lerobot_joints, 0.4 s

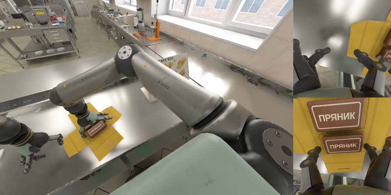R joints 103 -12 -118 74 -63 21 -112, 509 113 38, -1 -1 -100, 35 -94 0, 114, tips 0 -67 145, 23 102 129, 0 65 147, -23 103 129. L joints 116 54 -129 114 -68 7 -104, 473 316 64, 0 0 -100, 34 -94 0, 59, tips 0 39 140, 23 -101 130, 0 -37 142, -23 -98 133. Torso joints 728. Base. Camera 125 -35 604, 59 -32 -74, -48 -88 0
{"right_j1.pos": 103.0, "right_j2.pos": -12.2, "right_j3.pos": -118.1, "right_j4.pos": 74.2, "right_j5.pos": -63.5, "right_j6.pos": 20.8, "right_j7.pos": -112.2, "right_grip.pos": 90, "right_thumb_x.pos": 0.0, "right_thumb_y.pos": -66.8, "right_thumb_z.pos": 145.5, "right_index_x.pos": 23.0, "right_index_y.pos": 102.3, "right_index_z.pos": 129.3, "right_middle_x.pos": 0.0, "right_middle_y.pos": 65.0, "right_middle_z.pos": 146.9, "right_ring_x.pos": -23.0, "right_ring_y.pos": 102.5, "right_ring_z.pos": 129.1, "left_j1.pos": 116.3, "left_j2.pos": 53.6, "left_j3.pos": -128.9, "left_j4.pos": 114.2, "left_j5.pos": -68.4, "left_j6.pos": 6.8, "left_j7.pos": -103.5, "left_grip.pos": 47, "left_thumb_x.pos": 0.0, "left_thumb_y.pos": 39.5, "left_thumb_z.pos": 140.2, "left_index_x.pos": 23.0, "left_index_y.pos": -100.8, "left_index_z.pos": 130.1, "left_middle_x.pos": 0.0, "left_middle_y.pos": -37.3, "left_middle_z.pos": 142.3, "left_ring_x.pos": -23.0, "left_ring_y.pos": -98.5, "left_ring_z.pos": 132.8, "t1.pos": 728.3, "forward.pos": 0.0, "left.pos": 0.0, "turn_left.pos": 0.0}

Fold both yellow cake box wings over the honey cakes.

{"right_j1.pos": 105.7, "right_j2.pos": -7.6, "right_j3.pos": -117.4, "right_j4.pos": 78.1, "right_j5.pos": -64.3, "right_j6.pos": 21.6, "right_j7.pos": -113.6, "right_grip.pos": 71, "right_thumb_x.pos": 0.0, "right_thumb_y.pos": -55.7, "right_thumb_z.pos": 145.1, "right_index_x.pos": 23.0, "right_index_y.pos": 102.1, "right_index_z.pos": 129.1, "right_middle_x.pos": 0.0, "right_middle_y.pos": 51.4, "right_middle_z.pos": 146.9, "right_ring_x.pos": -23.0, "right_ring_y.pos": 101.8, "right_ring_z.pos": 129.5, "left_j1.pos": 114.8, "left_j2.pos": 52.5, "left_j3.pos": -128.4, "left_j4.pos": 113.6, "left_j5.pos": -67.0, "left_j6.pos": 6.5, "left_j7.pos": -102.8, "left_grip.pos": 35, "left_thumb_x.pos": 0.0, "left_thumb_y.pos": 35.1, "left_thumb_z.pos": 137.5, "left_index_x.pos": 23.0, "left_index_y.pos": -100.3, "left_index_z.pos": 131.0, "left_middle_x.pos": 0.0, "left_middle_y.pos": -31.2, "left_middle_z.pos": 138.7, "left_ring_x.pos": -23.0, "left_ring_y.pos": -101.2, "left_ring_z.pos": 130.1, "t1.pos": 728.3, "forward.pos": 0.0, "left.pos": 0.0, "turn_left.pos": 0.0}
